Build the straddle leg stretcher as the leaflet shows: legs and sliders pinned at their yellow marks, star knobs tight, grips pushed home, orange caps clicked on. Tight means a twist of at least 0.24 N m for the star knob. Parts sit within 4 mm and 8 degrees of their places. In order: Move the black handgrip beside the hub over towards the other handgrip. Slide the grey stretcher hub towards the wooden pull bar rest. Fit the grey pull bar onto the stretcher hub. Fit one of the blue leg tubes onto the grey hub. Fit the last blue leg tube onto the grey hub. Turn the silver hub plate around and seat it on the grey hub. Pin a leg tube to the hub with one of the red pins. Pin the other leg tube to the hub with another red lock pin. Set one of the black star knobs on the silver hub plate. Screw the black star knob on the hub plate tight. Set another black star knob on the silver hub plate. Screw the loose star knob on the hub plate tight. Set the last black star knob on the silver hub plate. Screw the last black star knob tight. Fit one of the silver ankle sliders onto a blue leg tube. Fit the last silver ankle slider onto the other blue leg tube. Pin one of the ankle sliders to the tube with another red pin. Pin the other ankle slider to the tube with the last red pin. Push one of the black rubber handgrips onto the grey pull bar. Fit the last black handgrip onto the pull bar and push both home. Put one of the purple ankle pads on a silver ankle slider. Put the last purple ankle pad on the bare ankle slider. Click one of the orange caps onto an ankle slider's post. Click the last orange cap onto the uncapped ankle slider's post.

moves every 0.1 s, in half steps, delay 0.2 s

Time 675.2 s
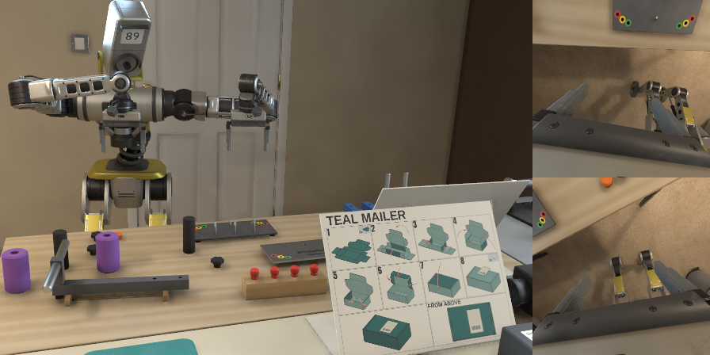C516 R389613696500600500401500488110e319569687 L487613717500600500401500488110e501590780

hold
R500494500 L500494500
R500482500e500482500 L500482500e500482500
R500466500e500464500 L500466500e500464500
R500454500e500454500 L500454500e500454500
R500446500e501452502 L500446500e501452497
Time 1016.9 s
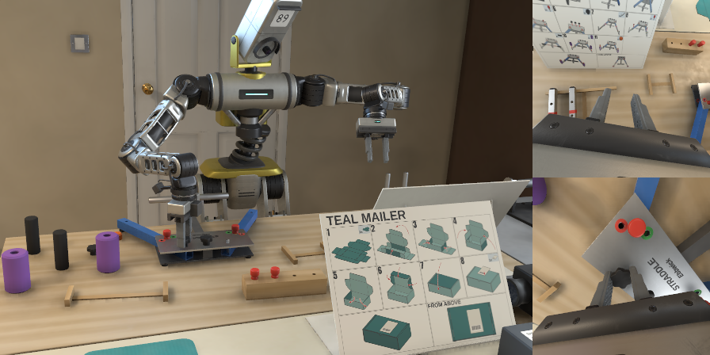C516 R449653611500600500526500597042e406609668 L585605662503581441400501495036e616571758

R498502501500492500500
R500502500500452500500
R500502500500408500500e486480493
R500500500500388500500
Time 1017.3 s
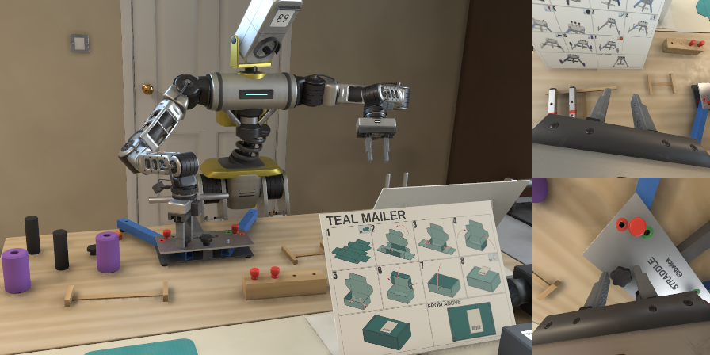C516 R449653611500600500523500597042e406608668 L585605662503581441400500495036e616571758

R498500501500384500500
R500500500500382500500
R500500500500384500500
R500500500500384500500
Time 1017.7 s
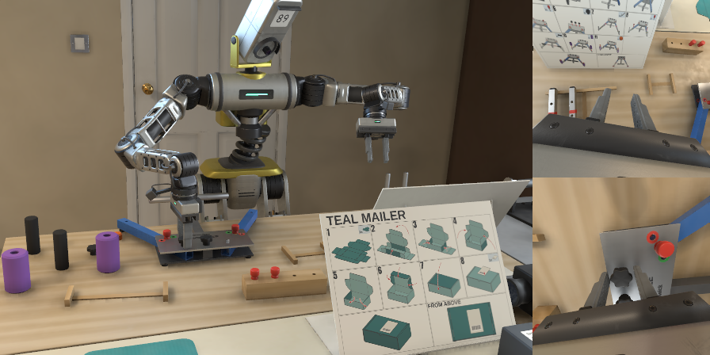C516 R449654611500600500440500580042e403604667 L585605662503581441400500495036e616571758

R500502500500382500500
R500502500500382500500
R500500500500384500500e491480495
R500500500500384500500
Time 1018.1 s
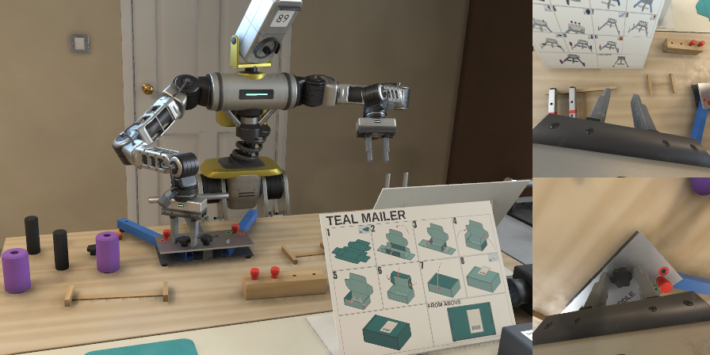C516 R449654611500600500400500506042e402601666 L585605662503581441400500495036e616571758

R500500500500384500500
R498500501500384500500
R500498500500384500500
R500500500500382500500
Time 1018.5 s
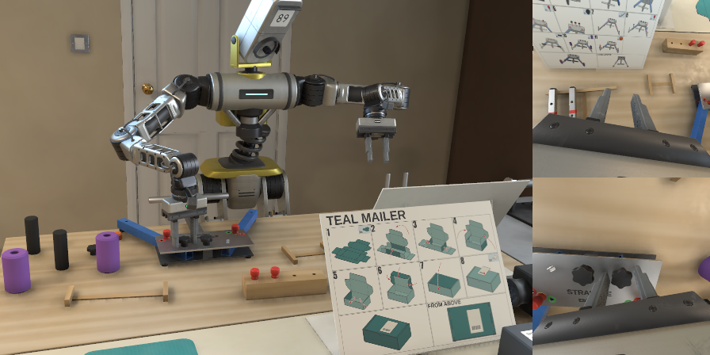C516 R449654612500600500431500428042e400598665 L585605662503581441400500495036e616571758

R500500500500382500500
R500500500500384500500
R500500500500384500500
R500500500500384500500
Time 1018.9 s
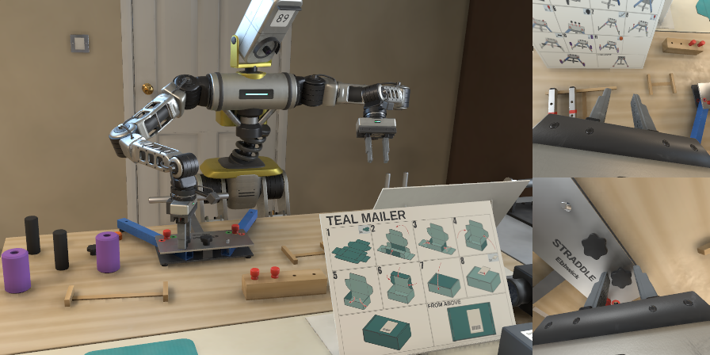C516 R449654611500600500501500400042e400596664 L585605662503581441400500495036e616571758

R500500500500384500500e496484495
R500500500500382500500
R500500500500382500500
R500500500500384500500
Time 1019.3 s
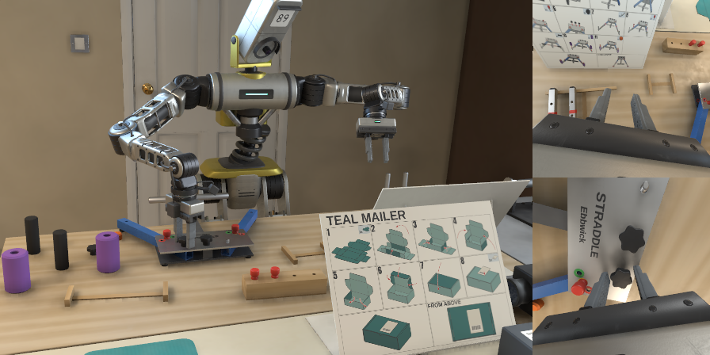C516 R449654612500600500583500444042e399593663 L585605662503581441400500495036e616571758

R500500500499392498500
R500500500499432498500
R500500500500474500500
hold
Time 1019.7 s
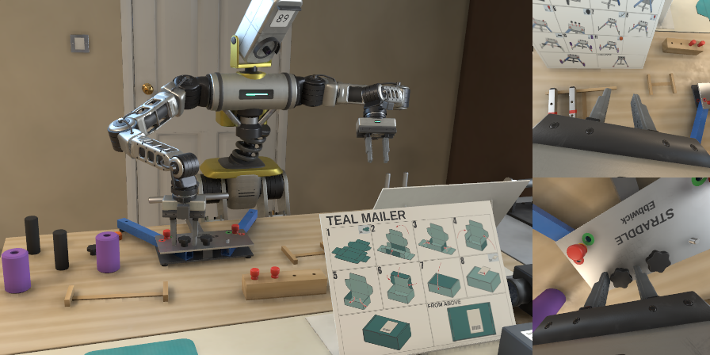C516 R449654612500600500598500522042e399592663 L585605662503581441400500495036e616571758

hold
R500500500500502500483
hold
hold
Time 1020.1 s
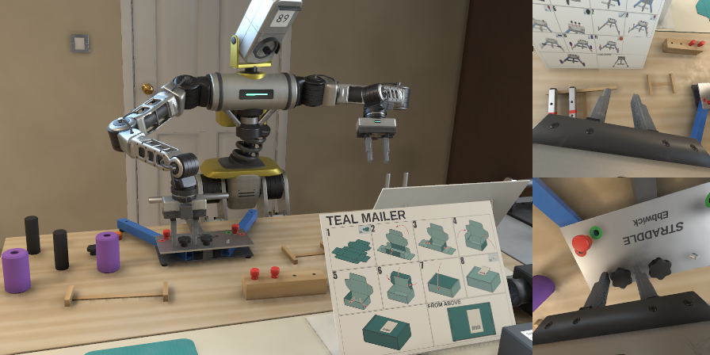C516 R449654611500600500596500527042e399592663 L585605662503581441400500495036e616571758

hold
R500500500500508500500
R500500500500548500500
R500500500500592500500
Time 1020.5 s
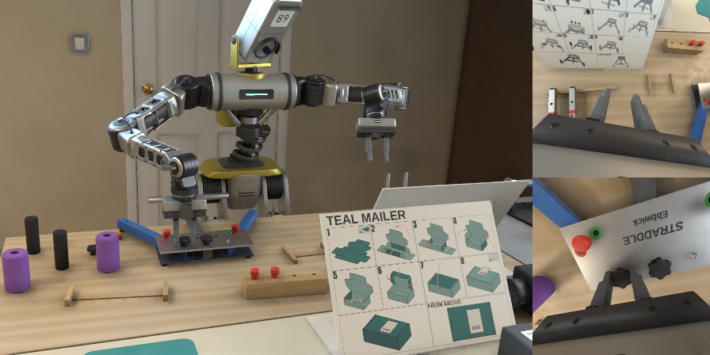C516 R449654611500600500597500525029e399592663 L585605662503581441400500495036e616571758

R500500500500612500500e501504502
R500500500500616500500
R500500500500618500500
R500500500500618500500
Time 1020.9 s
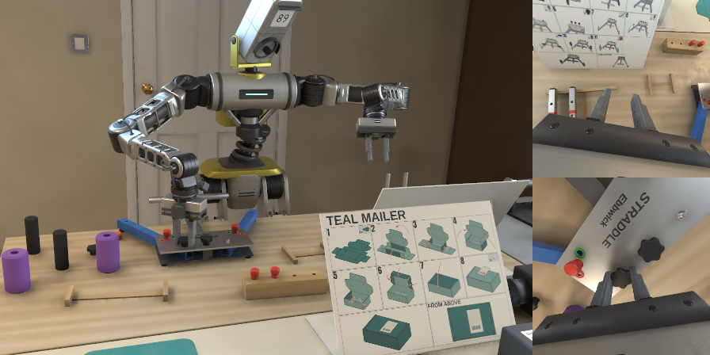C516 R449654611500600500592500460029e399593663 L585605662503581441400500495036e616571758

R500500500500618500500
R500500500500618500500
R500500500500618500500e501506502
R500500500500616500500
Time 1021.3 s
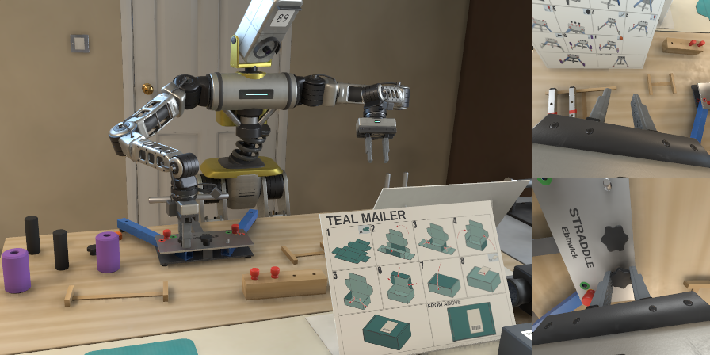C516 R449654611500600500517500401029e400596664 L585605662503581441400500495036e616571758

R500500500500616500500
R501498502500618500500
R501498502500618500500
R501498502500616500500
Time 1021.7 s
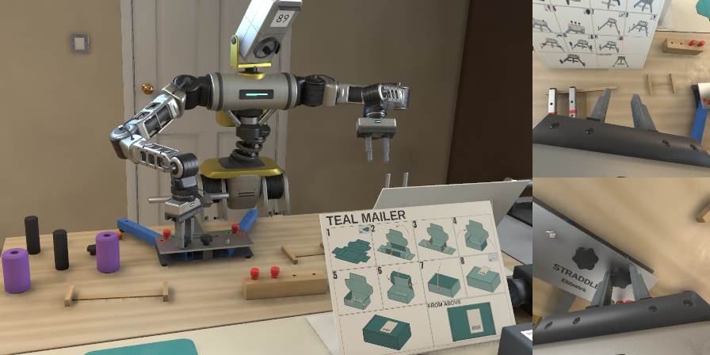C516 R449654611500600500435500424029e400598665 L585605662503581441400500495036e616571758

R501498502500616500500
R501498502500618500500e502508504
R501498502500618500500
R501498502500616500500
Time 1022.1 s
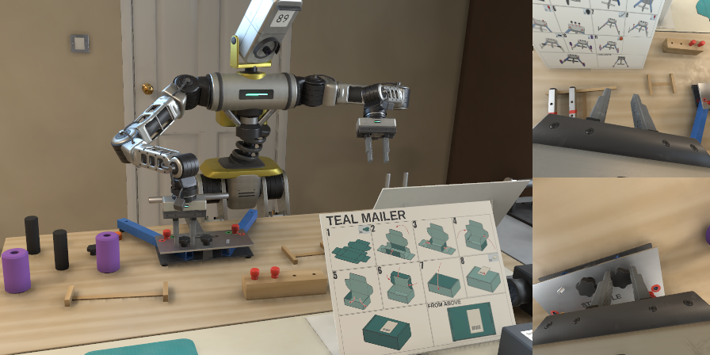C516 R449654611500600500400500501029e401601666 L585605662503581441400501495036e616571758

R501498502500616500500
R501498502500618500500
R501498502500618500500
R501498502500618500500
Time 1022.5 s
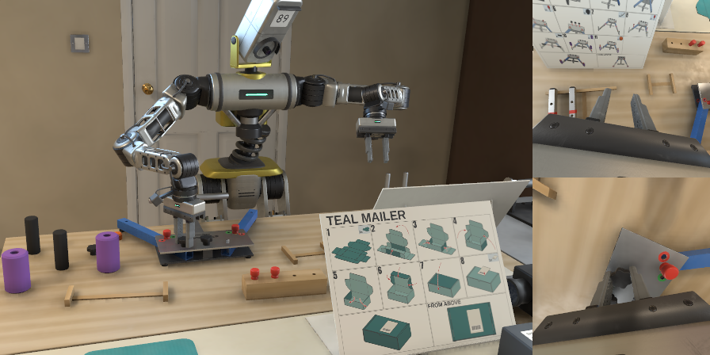C516 R449654611500600500428500569029e403603667 L585605662503581441400501495036e616571758

R501498502500616500500e507514506
R501498502500608500500
R501498502500568500500
R501498502500526500500
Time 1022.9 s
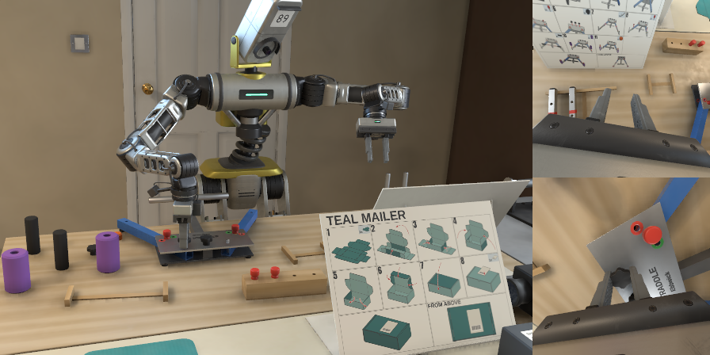C516 R449654611500600500516500599029e405608668 L585605662503581441400500495036e616571758

hold
hold
R501498502500498500513
hold
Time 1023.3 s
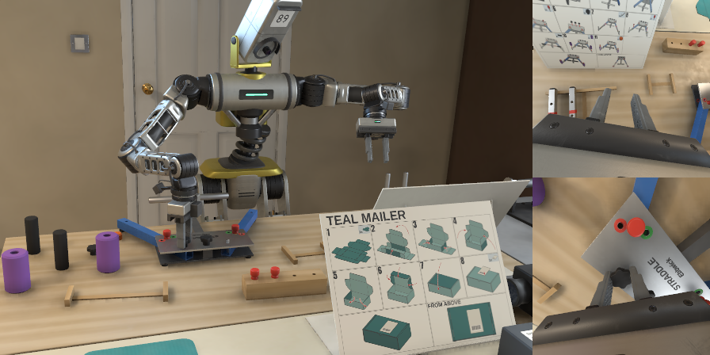C516 R449654611500600500527500596029e405608668 L585605662503581441400500495036e616571758

hold
hold
R499500498500492500500
R500500500500452500500
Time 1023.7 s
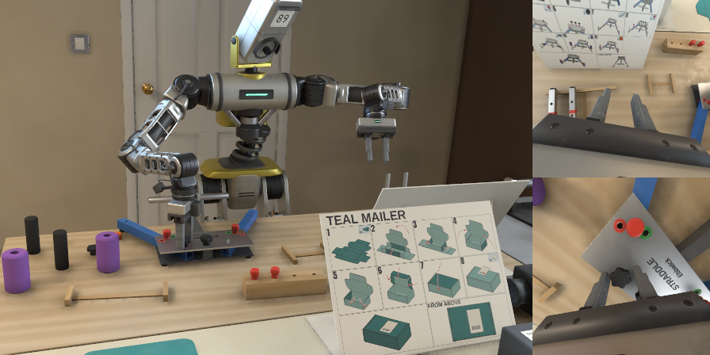C516 R449654612500600500527500596042e405608668 L585605662503581441400500495036e616571758

R500500500500408500500
R502500499500386500500
R499500498500384500500
R500500500500384500500e487478495
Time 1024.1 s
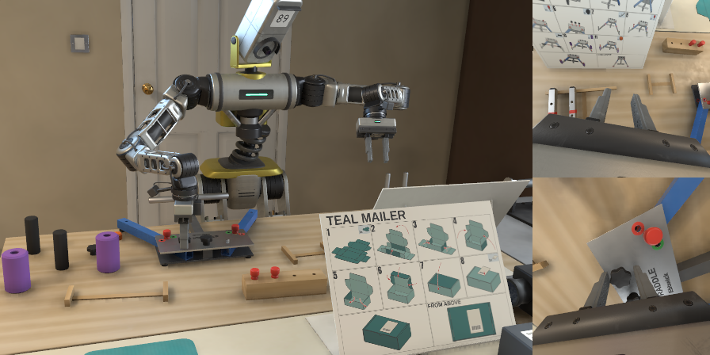C516 R449654612500600500481500598042e404607668 L585605662503581441400500495036e616571758

R500500500500384500500
R500500500500384500500
R500500500500382500500
R500500500500382500500
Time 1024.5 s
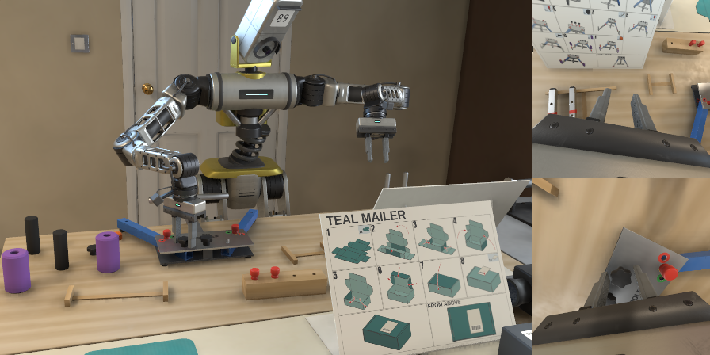C516 R449654612500600500408500539042e402602666 L585605662503581441400500495036e616571758

R500500500500384500500
R500500500500384500500
R500500500500384500500
R500500500500382500500e495482494
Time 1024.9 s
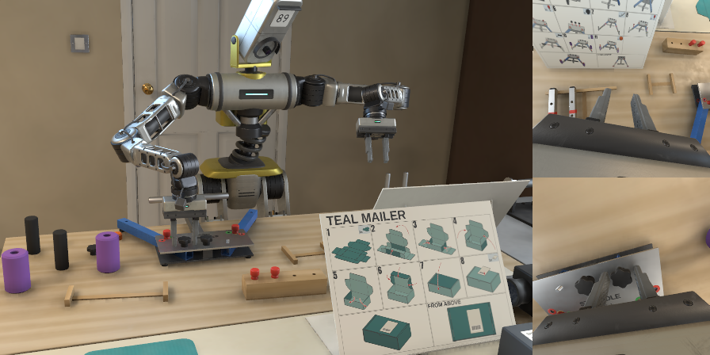C516 R449654612500600500411500455042e401599666 L585605662503581441400500495036e616571758

R500500500500382500500
R499498498500384500500
R500500500501384502500
R500500500500384500500
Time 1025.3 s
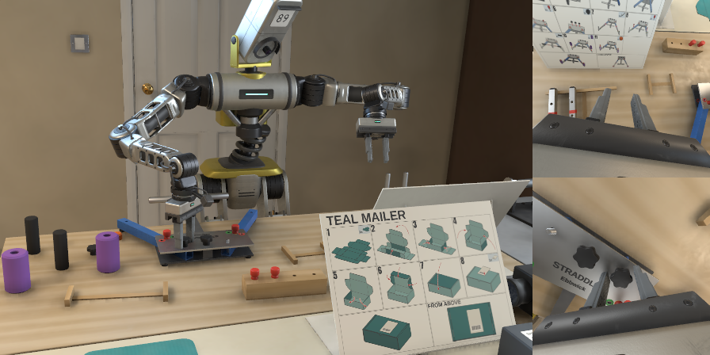C516 R449654612501600500477500403042e400596665 L585605662503581441400501495036e616571758

R500500500500382500500
R500498500500382500500
R500500500500384500500
R500500500500384500500
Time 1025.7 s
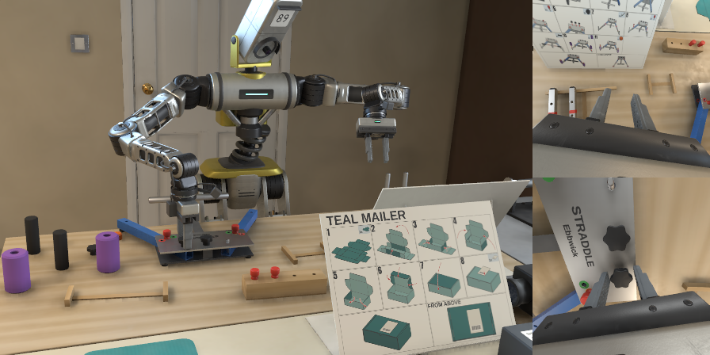C516 R449654611500600500560500420042e400594664 L585605662503581441400501495036e616571758

R500500500500384500500e496484495
R500500500500382500500
R500500500500390500500
R500500500499432498500
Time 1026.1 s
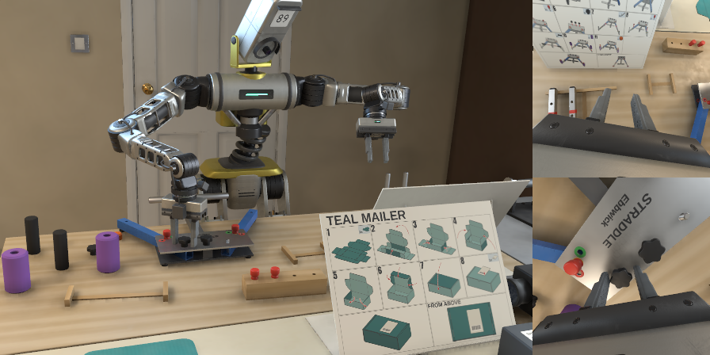C516 R449654611500600500600500495042e399592663 L585605662503581441400500495036e616571758

R500500500499476498500
hold
hold
R500500500500500500483
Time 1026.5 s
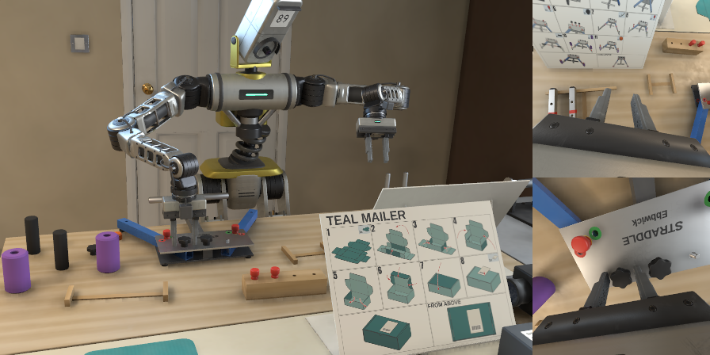C516 R449654612501600500597499525042e399591663 L585605662503581441400501495036e616571758

hold
hold
hold
R500500500500508500500
R500500500500546500500
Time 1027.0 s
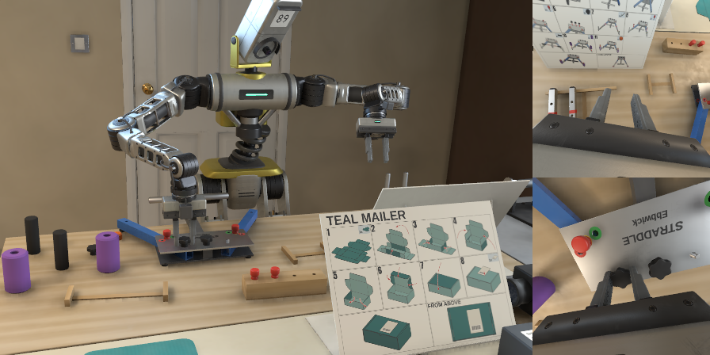C516 R449654611500600500597500525029e399591663 L585605662503581441400500495036e616571758

R500500500500588500500
R500500500500606500500
R500500500500610500500
R500500500500610500500
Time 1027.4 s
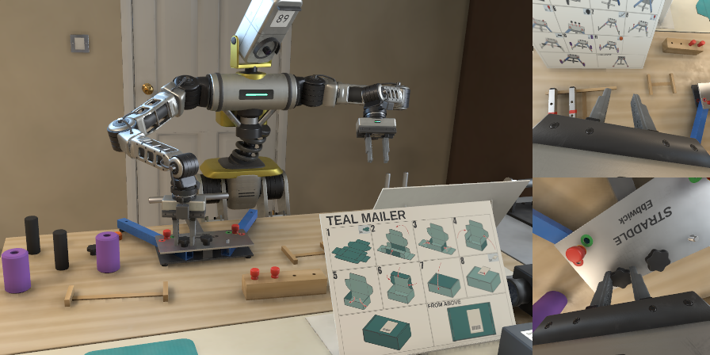C516 R449654611500600500598500482029e399593663 L585605662503581441400500495036e616571758

R500500500500610500500e503504501
R500500500500612500500
R500500500500612500500
R500500500500610500500
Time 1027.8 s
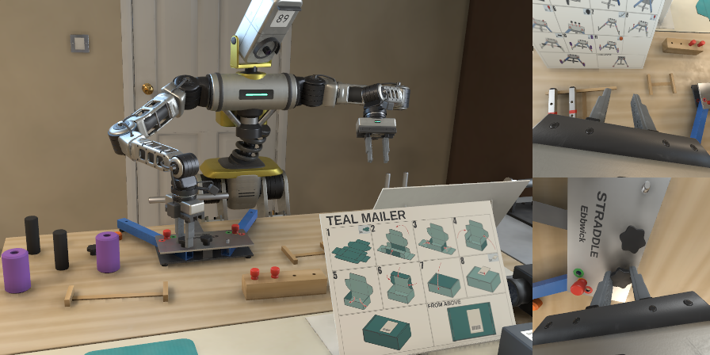C516 R449654611500600500554500416029e399594664 L585605662503581441400500495036e616571758

R500500500500610500500
R500500500500610500500
R498500501500610500500e499504503
R499500503499612498500
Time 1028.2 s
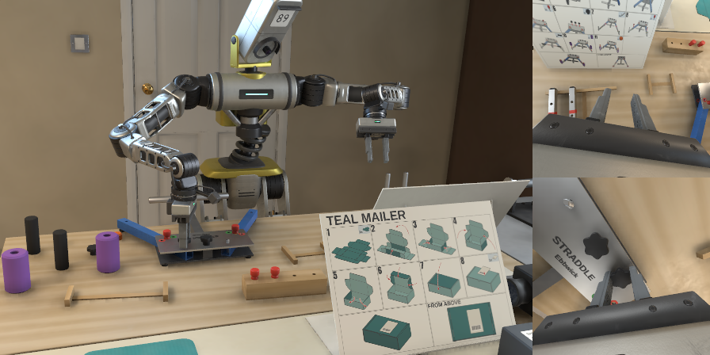C516 R449654611500600500475500403029e400597665 L585605662503581441400500495036e616571758

R501500502499612498500
R501500502500610500500
R501500502500610500500
R501500502500610500500
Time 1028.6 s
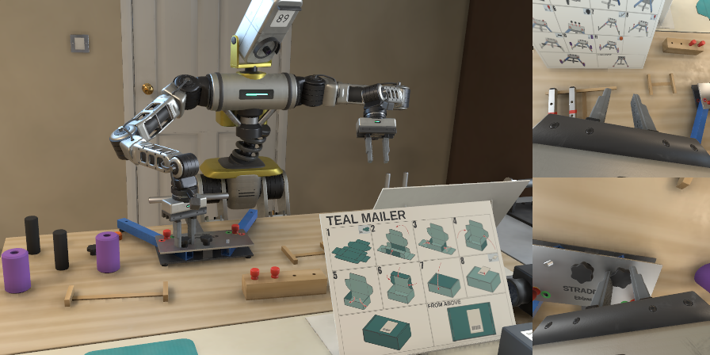C516 R449654611500600500411500453029e401599665 L585605662503581441400501495036e616571758

R501498502500610500500
R501498502500610500500
R501498502499610498500e504512505
R501498502499610498500
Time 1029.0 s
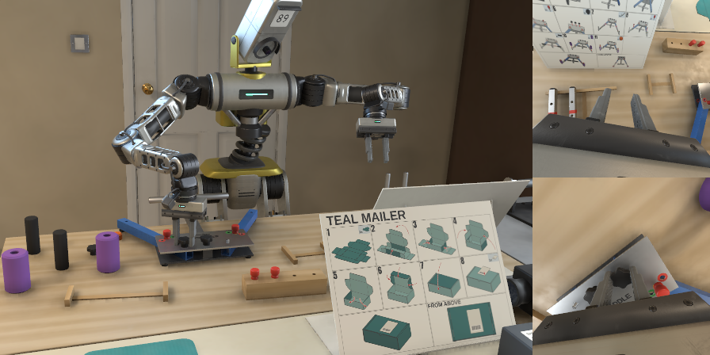C516 R449654611500600500406500533029e402603666 L585605662503581441400501495036e616571758

R501498502499604498500
R501498502500566500500
R501498502500526500500
hold
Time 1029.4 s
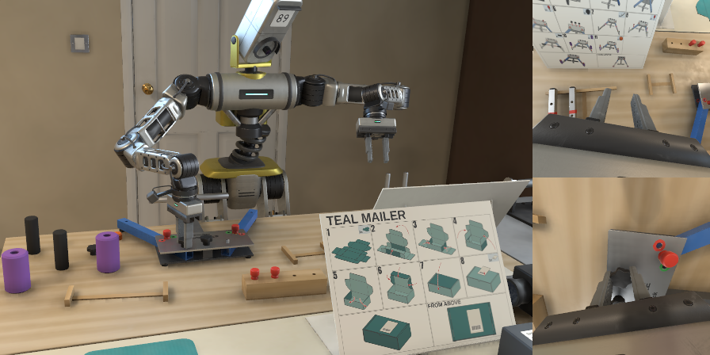C516 R449654611500600500454500589030e404605667 L585605662503581441400501495036e616571758

hold
R500498500500502500513
hold
hold
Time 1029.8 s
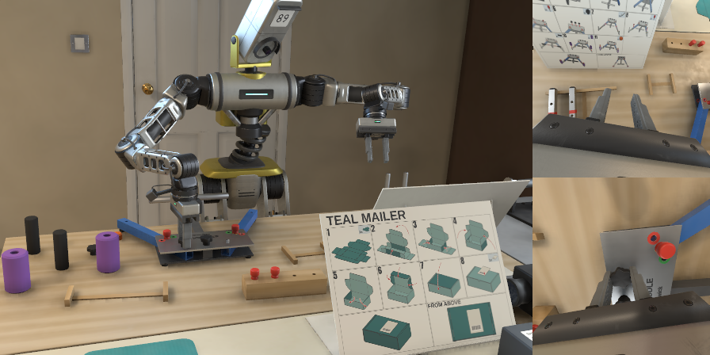C516 R449654611500600500458500591030e404605667 L585605662503581441400500495036e616571758

hold
R500498500
R500492500
R500482500
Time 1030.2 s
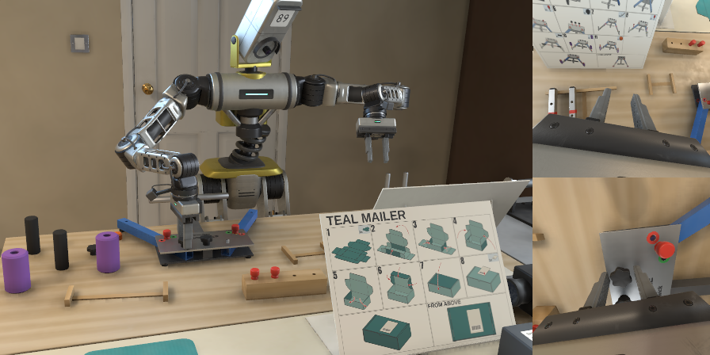C516 R449654612500600500459500591043e404605667 L585605662503581441400500495036e616571758

R500466500
R500456500
R500462500
R500476500
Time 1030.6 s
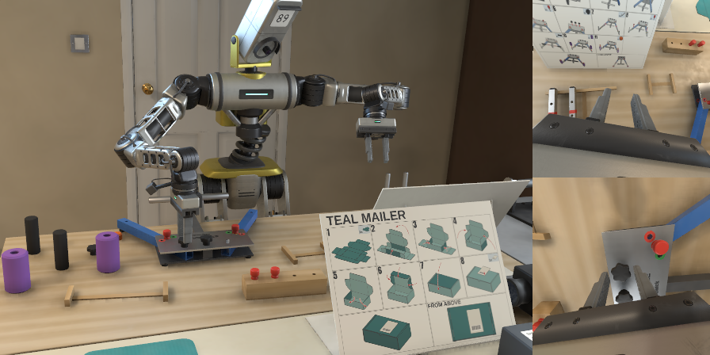C516 R449647611500600500459500591043e403603666 L585605662503581441400500495036e616571758

R500488500
hold
hold
hold
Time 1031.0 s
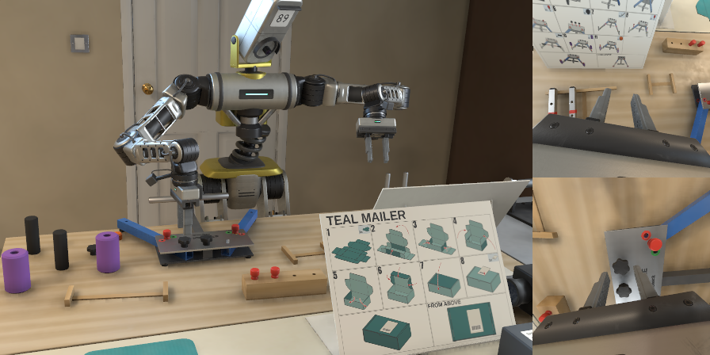C516 R449644611500600500459500591043e403602666 L585605662503581441400500495036e616571758

R486494502
R467486504500498500500e471484509
R435474508
R410466510500496500503
R393464511502494499500
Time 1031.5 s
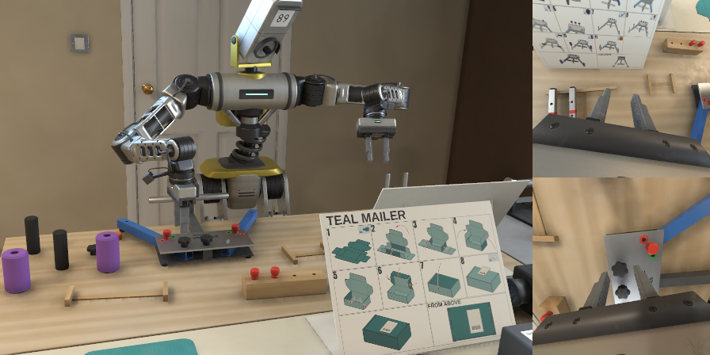C516 R444642612500600500458500591043e397599668 L585605662503581441400500495036e616571758

R385464513502494499500
R383468514500496500500
R381474515500496500500
R381486513500496500500
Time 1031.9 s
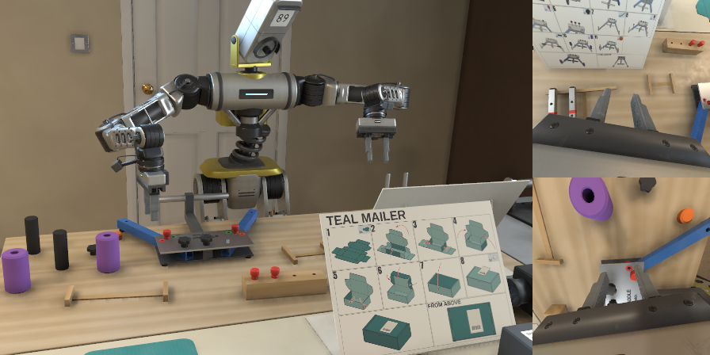C516 R420634614500600500455500589046e382592677 L585605662503581441400500495036e616571758

R382500512500494500503
R396526512
R416550510501496502500
R450554505501496502500
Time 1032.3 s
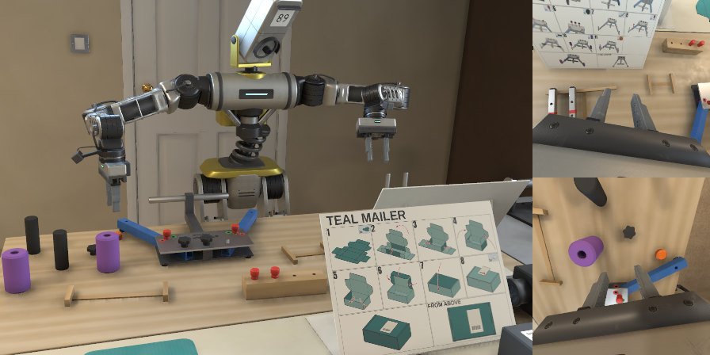C516 R395632617501600500451501587049e372583687 L585605662503581441400500495036e616571758

R481542502
R496522500
R500508500
hold
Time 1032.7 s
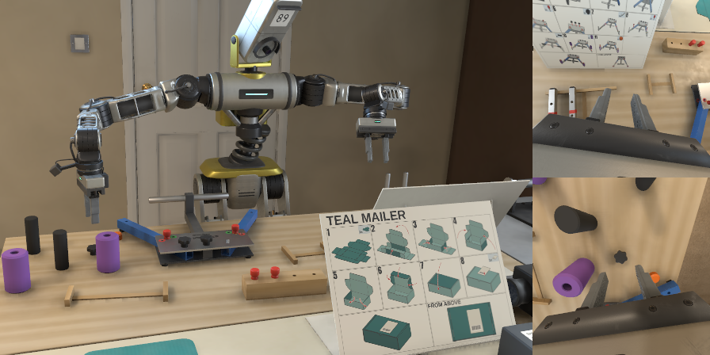C516 R386642618500600500449500586049e371584689 L585605662503581441400500495036e616571758

hold
hold
R500508500500498500500
R499518498
R499534498500496500500
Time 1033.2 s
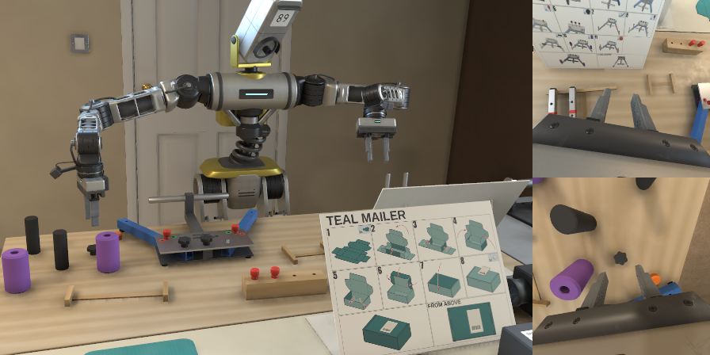C516 R386643618500600500450500586049e371584689 L585605662503581441400500495036e616571758

R499546498500494500500
R499556498
R499560498
R500558500e508518494
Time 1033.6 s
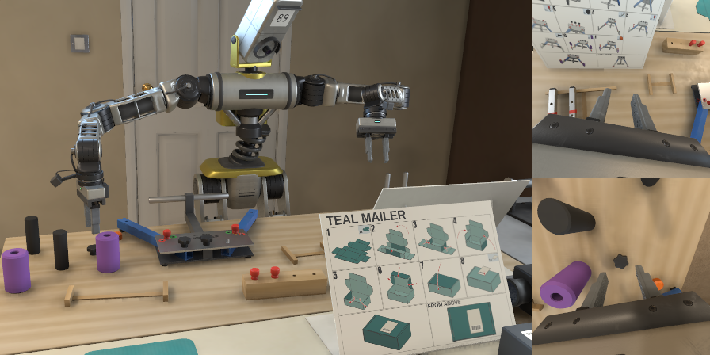C516 R386649618500600500447500585049e372587688 L585605662503581441400500495036e616571758

R500554500
R500538500
R500524500
hold
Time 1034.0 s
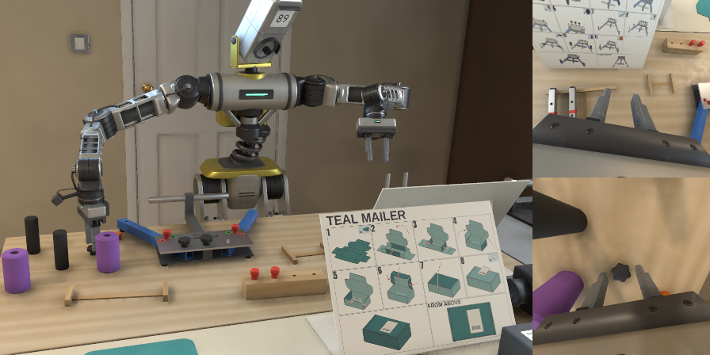C516 R386663617500600500447500585049e375592687 L585605662503581441400501495036e616571758

R500502500
R500500500500500500460
R500500500500500500460
R500500500500500500460
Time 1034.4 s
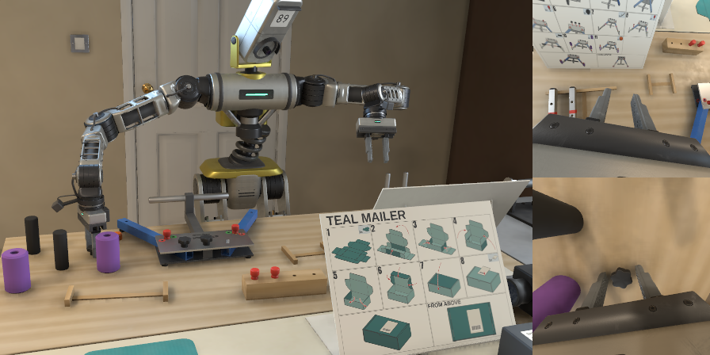C516 R386665617500600500447500585049e375593687 L585605662503581441400501495036e616571758

hold
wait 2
R500490500
R500478500
R500458500500496500500
